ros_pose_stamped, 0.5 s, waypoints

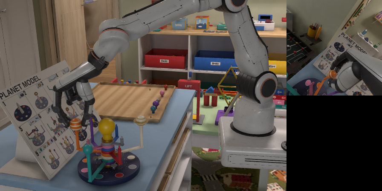R 645 344 156, -1 1 -100, 100 0 -1, 31, tips 21 38 177, 33 91 178, 8 90 177, -14 60 80, -31 60 72. Base. Camera 268 1311 590, 16 -93 -33, -99 -16 -2
pose: {position: {x: 0.6454, y: 0.3439, z: 0.1558}, orientation: {x: -0.707, y: -0.707, z: 0.000, w: 0.006}}
gripper: {position: 0.0315}
thumb: {thumb_x: 0.0212, thumb_y: 0.0377, thumb_z: 0.1766}
index: {index_x: 0.0333, index_y: 0.0907, index_z: 0.1775}
middle: {middle_x: 0.0082, middle_y: 0.0904, middle_z: 0.1770}
ring: {ring_x: -0.0140, ring_y: 0.0601, ring_z: 0.0796}
little: {little_x: -0.0312, little_y: 0.0597, little_z: 0.0724}
base: {forward: 0.0000, left: 0.0000, turn_left: 0.000}

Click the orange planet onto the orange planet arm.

pose: {position: {x: 0.6456, y: 0.3440, z: 0.1580}, orientation: {x: -0.707, y: -0.707, z: 0.000, w: 0.005}}
gripper: {position: 0.0359}
thumb: {thumb_x: 0.0212, thumb_y: 0.0353, thumb_z: 0.1769}
index: {index_x: 0.0337, index_y: 0.0933, index_z: 0.1775}
middle: {middle_x: 0.0083, middle_y: 0.0932, middle_z: 0.1771}
ring: {ring_x: -0.0139, ring_y: 0.0593, ring_z: 0.0796}
little: {little_x: -0.0307, little_y: 0.0597, little_z: 0.0724}
